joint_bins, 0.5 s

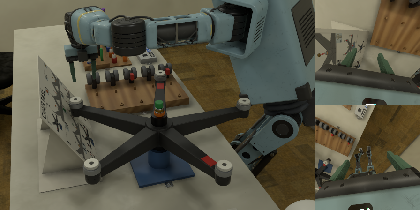R joints 140 35 -73 101 -60 115 -104, 402 -159 455, 0 0 -100, 0 -100 0, 110. L joints 118 60 -101 87 93 -84 -16, 531 419 150, -1 0 -100, -67 -75 0, 62. Torso joints 433. Base. Camera -366 1385 803, 44 -73 -52, -86 -52 0

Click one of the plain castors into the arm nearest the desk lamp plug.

129 128 128 127 128 129 128 255 115 62 122 81 133 144 147 143 127 128 128 128
